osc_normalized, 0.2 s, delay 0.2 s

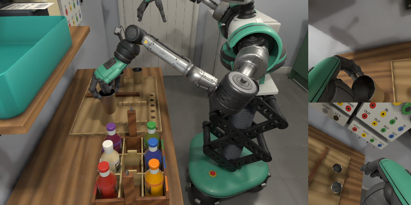R 484 -4 371, 0 0 -100, 100 0 0, 96, tips 15 -12 123, 21 106 124, 4 106 125, -13 107 122, -28 104 102. L 566 436 237, 9 -10 -99, -76 -65 0, 48, tips 15 -15 125, 23 -79 125, 6 -78 125, -10 -42 57, -22 -41 52. Base. Camera 299 1026 641, 14 -80 -58, -99 -17 0

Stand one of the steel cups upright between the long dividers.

[0.000, 0.000, 0.000, 0.000, 0.000, 0.000, -1.00, 0.000, 0.000, 0.000, 0.000, 0.000, 0.000, 0.000, 0.000, 0.000, 0.000, 0.000, 0.000, 0.000, 0.000, 0.000, -0.155, 0.178, 0.108, 0.010, -0.005, 0.141, 0.30, 0.000, 0.000, 0.000, 0.000, 0.000, 0.000, 0.000, 0.000, 0.000, 0.000, 0.000, 0.000, 0.000, 0.000, 0.000, 0.000, 0.000, 0.000]
